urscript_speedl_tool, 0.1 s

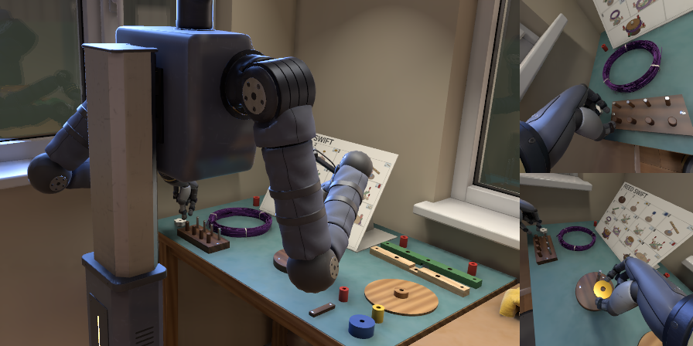R 150 510 1343, -40 91 6, 14 0 99, 21, tips 16 22 125, 15 72 125, 6 45 63, -10 42 56, -22 41 51. L -187 585 1553, 0 100 0, -37 0 -93, 10, tips 15 -29 124, 15 -64 126, 6 -44 75, -10 -40 67, -21 -39 60. Base. Camera 658, 1 28 96, 100 -4 0

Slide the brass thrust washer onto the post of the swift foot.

speedl(in_tool([0.014, 0.025, -0.011, 0.00, 0.00, 0.00]), a=5) # right
rq_move(240) # right
set_thumb([0.000, 0.000, 0.000]) # right
set_index([0.000, 0.000, 0.000]) # right
set_middle([0.000, 0.000, 0.000]) # right
set_ring([0.000, 0.000, 0.000]) # right
set_little([0.000, 0.000, 0.000]) # right
speedl(in_tool([0.000, 0.000, 0.000, 0.00, 0.00, 0.00]), a=5) # left
rq_move(229) # left
set_thumb([0.000, 0.000, 0.000]) # left
set_index([0.000, 0.000, 0.000]) # left
set_middle([0.000, 0.000, 0.000]) # left
set_ring([0.000, 0.000, 0.000]) # left
set_little([0.000, 0.000, 0.000]) # left
set_base([0.000, 0.000, 0.00])
